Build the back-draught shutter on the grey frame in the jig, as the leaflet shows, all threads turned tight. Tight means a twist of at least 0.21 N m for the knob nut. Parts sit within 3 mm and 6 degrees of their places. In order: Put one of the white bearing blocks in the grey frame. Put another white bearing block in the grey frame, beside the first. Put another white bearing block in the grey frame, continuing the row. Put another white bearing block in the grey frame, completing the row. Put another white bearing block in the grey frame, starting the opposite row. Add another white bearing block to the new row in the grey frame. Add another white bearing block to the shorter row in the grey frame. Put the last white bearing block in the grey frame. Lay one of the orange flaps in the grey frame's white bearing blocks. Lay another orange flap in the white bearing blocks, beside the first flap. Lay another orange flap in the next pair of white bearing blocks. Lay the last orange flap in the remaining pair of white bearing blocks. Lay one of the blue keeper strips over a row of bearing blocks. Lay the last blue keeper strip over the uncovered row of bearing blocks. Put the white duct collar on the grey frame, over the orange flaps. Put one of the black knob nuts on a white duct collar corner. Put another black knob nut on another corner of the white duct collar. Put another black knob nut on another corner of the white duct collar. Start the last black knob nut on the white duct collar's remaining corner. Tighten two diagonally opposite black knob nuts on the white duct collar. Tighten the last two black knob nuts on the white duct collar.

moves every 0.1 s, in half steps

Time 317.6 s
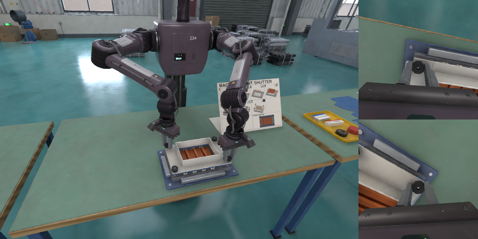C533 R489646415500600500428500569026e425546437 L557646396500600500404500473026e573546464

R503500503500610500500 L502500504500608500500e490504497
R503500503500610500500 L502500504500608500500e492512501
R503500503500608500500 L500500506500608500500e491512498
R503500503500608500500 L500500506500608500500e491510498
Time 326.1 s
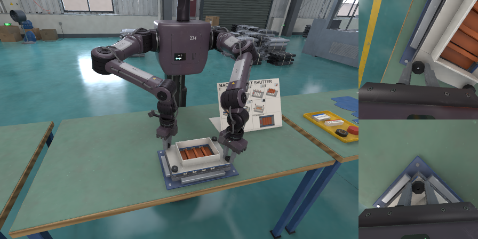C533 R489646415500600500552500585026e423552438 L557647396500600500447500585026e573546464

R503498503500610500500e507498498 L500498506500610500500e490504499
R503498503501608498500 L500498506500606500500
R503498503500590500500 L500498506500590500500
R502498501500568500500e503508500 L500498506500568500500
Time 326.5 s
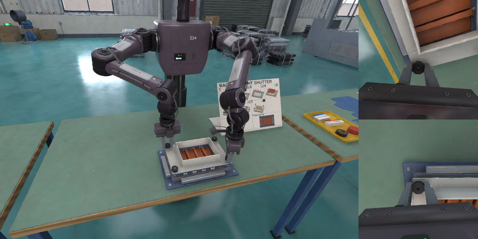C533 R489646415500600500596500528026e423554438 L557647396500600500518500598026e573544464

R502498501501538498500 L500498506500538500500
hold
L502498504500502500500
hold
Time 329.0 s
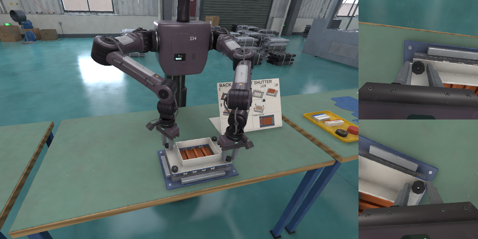C533 R489647415501600500424500565038e427542436 L557647396500600500408500461038e574555465

R500498503500390500500 L500496506500390500500e489500501
R499500502500392500500 L501500508500390500500e491498498
R499498502500392500500 L502498504498392499500
R500498503498392499500 L500498506500392500500e487502500
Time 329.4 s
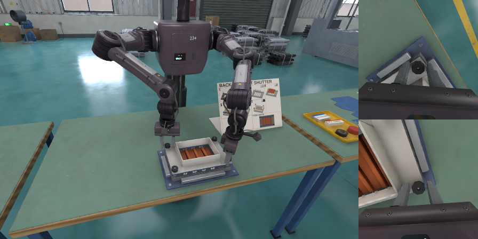C533 R489647415500600501401500487038e430537436 L557646396500600500467500406038e574555465

R502498504498390499500e513492498 L501500508500392500500
R500496503500390500500 L500496506500392500500e489502501
R500498503500392500500e504504498 L500498506500390500500
R502498501498392499500 L502498504500390500500e486502498
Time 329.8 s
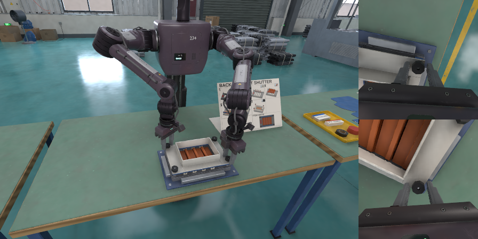C533 R489646415500600500443501418038e431535436 L557646396500600500548500412038e573555465

R499500502498392499500e504508498 L502500507500390500500
R500498503500390500500 L502498507500392500500e490502499
R500498503500390500500e504504498 L501498508500392500500
R503498503500392500500 L502498507500390500500e490504499
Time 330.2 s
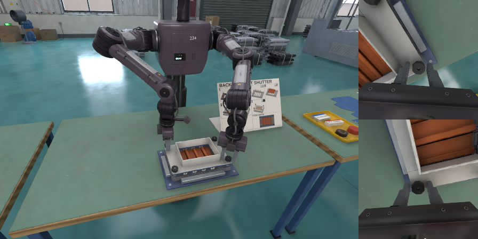C533 R489647415501600500523500403038e431535436 L557647396500600500597500476038e573555465

R500498503500396500500 L502498507499392502500
R500498503498410499500 L500498506500410500500e490502499
R502498501498430499500 L502498507500432500500
R500498500499462502500 L499496504498462499500
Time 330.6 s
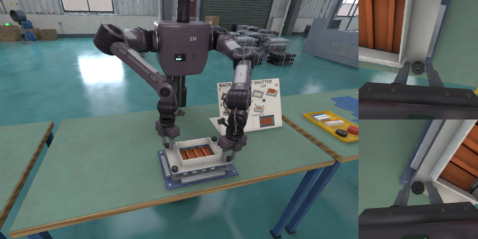C533 R489647415501600500579499439038e433531436 L557647396500600500590500543038e574555465

R500498503500488500500
R500498503500498500500
hold
R500498503500502500462 L500498506500500500462
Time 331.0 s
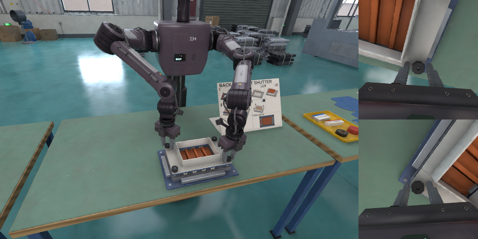C533 R489647415501600500582500443038e433531436 L557647396500600500588500548038e574555465

hold
R500498503500500500500
hold
hold
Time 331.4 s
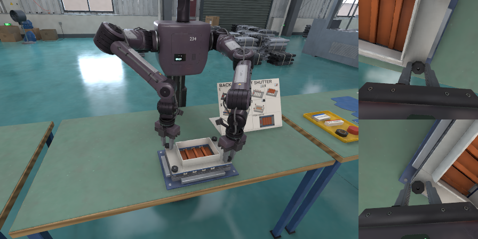C533 R489646415501600500582500443027e433531436 L557647396501600500588499548026e574555465

hold
R502498501500504500500 L500498506499506502500
R502498501500528500500 L500498506499528502500
R502498501500556500500 L500498506500554500500
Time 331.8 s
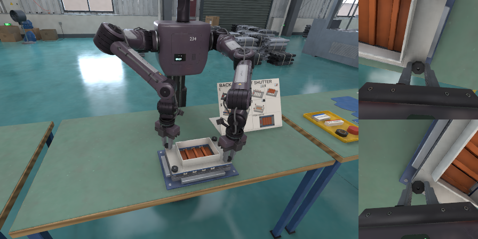C533 R489646415501600500577500436026e433532436 L557647396500600500592500540026e574554465

R502498501500582500500 L500498506502582501500
R502498501500600500500 L500498506502600501500
R502498501500606500500 L500498506500606500500
R502500501500608500500 L500498506500608500500e487480494
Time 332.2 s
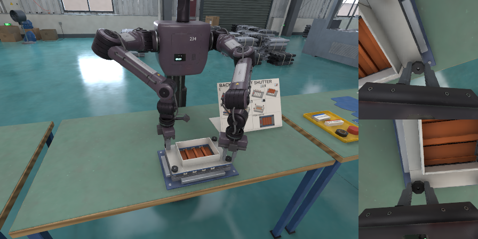C533 R489647415501600500516500401026e429537436 L557647396500600500595500470026e574552465

R503500503500610500500 L500498506500610500500
R503500503502610501500 L500498506500610500500
R503500503502608501500 L500498506500608500500
R503500503500608500500e497520500 L500498506500608500500e490500497
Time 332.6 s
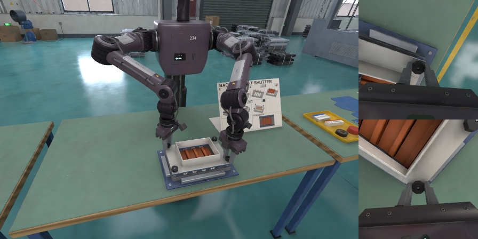C533 R489647415500600500438500422026e427542436 L557647396500600500542500409026e573546464

R503500503500608500500 L500498506500608500500e491510498
R503500503500610500500 L500498506500608500500e490508497
R503500503500610500500 L500498506500610500500e490506499
R503500503500608500500 L502498504500610500500e489506498
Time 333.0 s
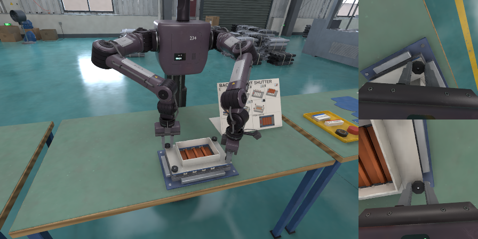C533 R489647415500600500400500493026e425546437 L557647396500600500461500408026e573546464

R503500503500608500500 L502498504500608500500e489508498
R503500503500610500500 L502498504500608500500e489508498
R503500503500610500500 L502498504500610500500e489508501
R503500503500608500500 L502498504500610500500
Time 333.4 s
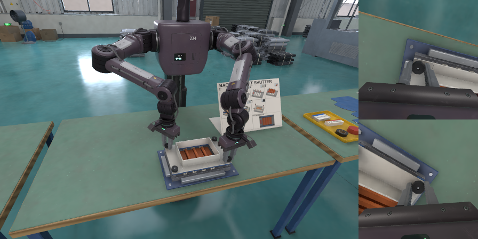C533 R489647415500600500428500570026e424551438 L557647396500600500406500467026e573547464

R503500503500608500500e502514501 L502498504500608500500e489504501
R503500503500610500500e504500498 L502498504500608500500e490510499
R503500503500610500500 L502498504500610500500e490508499
R503500503500608500500e506502500 L502498504500610500500e490508499
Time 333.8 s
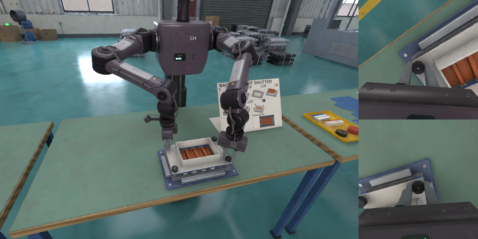C533 R489647415500600500503500600026e424553438 L557647396500600500412500548026e573546464

R503500503500608500500e505498497 L500498506500608500500e490508499
R503500503500610500500 L500498506500608500500e492508501
R503500503500610500500e504500498 L500498506500610500500
R503500503500606500500 L500498506500606500500e490498497
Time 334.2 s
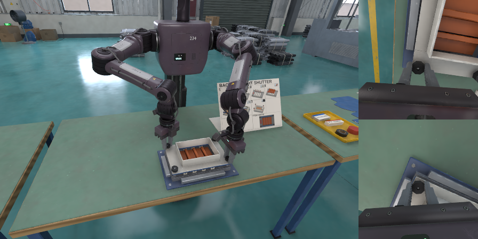C533 R489647415500600500569500572026e424552438 L557647396500600500466500594026e573546464

R503500503500590500500 L500498506500590500500
R503500503500568500500e503506500 L500498506500570500500
R503500503500538500500 L500498506500538500500
L500498506500512500500
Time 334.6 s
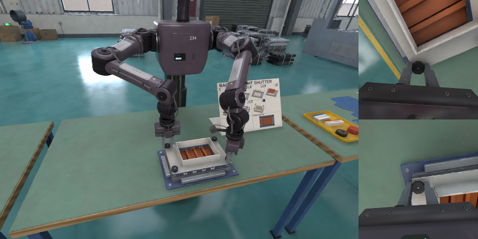C533 R489647415500600500598500519026e423553438 L557647396500600500528500596026e572544464

R503500503500502500500
hold
R503500503500498500512 L500498506500500500512
hold
hold
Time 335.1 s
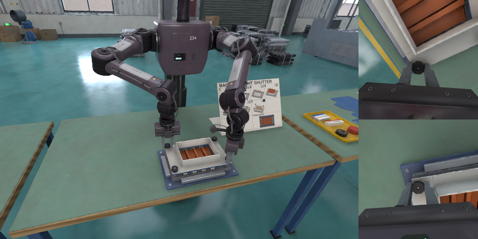C533 R489647415500600500598500517026e423553438 L557647396500600500529500596026e572544464

hold
R500500503
R499498504500500500500
R499498504500496500500 L502498504500494500500
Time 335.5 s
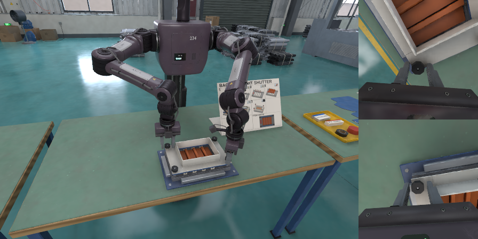C533 R489647415500600500598500518038e423553438 L557647396500600500529500596038e572544464

R500498503500472500500 L502498504500472500500
R500498503500446500500 L502498504500444500500
R502498501500420500500 L502500504497418500500
R502498501500400500500 L502500504497400500500
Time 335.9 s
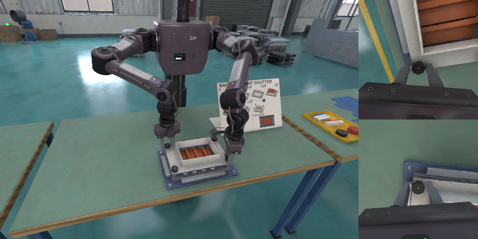C533 R489647415500600500585499553038e424552438 L557647396500600500490500599038e573546464

R502498501498392499500e510482495 L502498504500392500500
R502498504498390499500 L503498505502392501500
R500498503500390500500 L500500506500392500500
R500498503499392502500e515478495 L502500507500392500500e489518498
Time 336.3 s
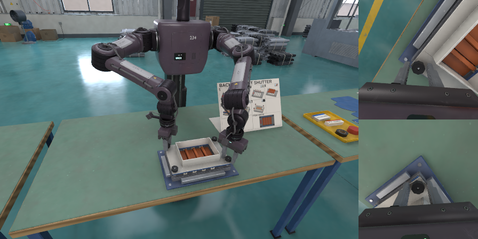C533 R489647415501600501517499599038e425548437 L557647396500600500420500560038e573551464

R502498501497392500500 L500498506500392500500e489524501
R500498503500390500500e511478494 L502498504498390499500
R500498503500390500500 L501500508500392500500e492516501
R502496501500392500500 L500496506500392500500
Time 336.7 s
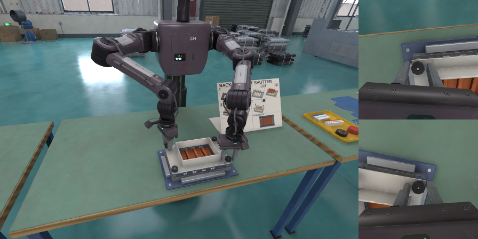C533 R489647415501600500438500579038e427543437 L557647396500600500402500481038e573555465

R500500503500392500500 L500498506500392500500e486500498
R500498503500392500500 L501500508500390500500
R500498503498392499500e518476497 L503496505498390499500e493502499
R500498503498390499500 L502498507500392500500
